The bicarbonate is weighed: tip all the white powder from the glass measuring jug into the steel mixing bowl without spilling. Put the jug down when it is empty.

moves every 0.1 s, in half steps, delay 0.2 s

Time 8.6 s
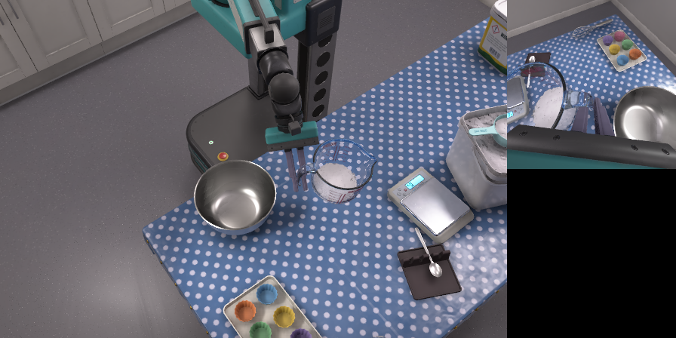C556 R511779425513586450401512494013e494719484

R390472503500504507500
R391472505498504508500
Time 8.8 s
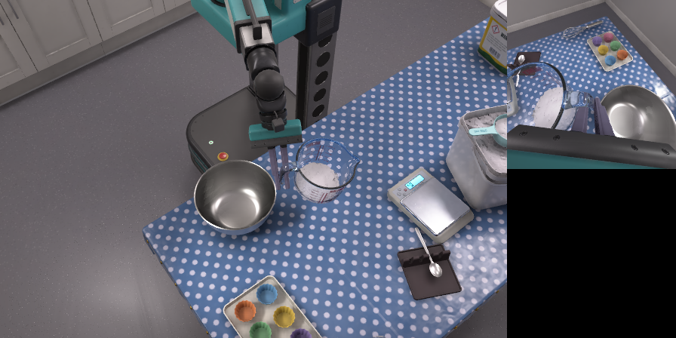C556 R499777425509586450400507496013e487717485

R390470503499504510500
R388472504500504512500
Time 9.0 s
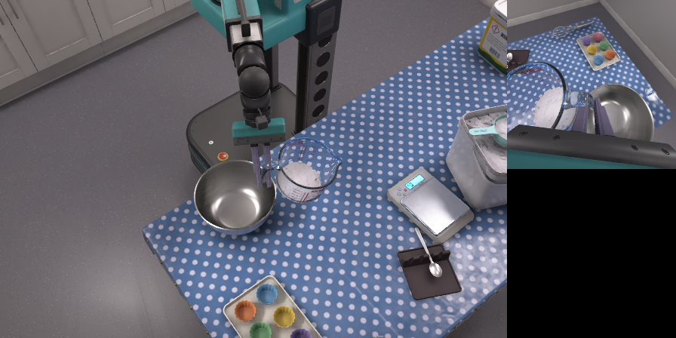C556 R488774425504586449400503497013e480715486

R388470504500504512500
R388470504498504513500
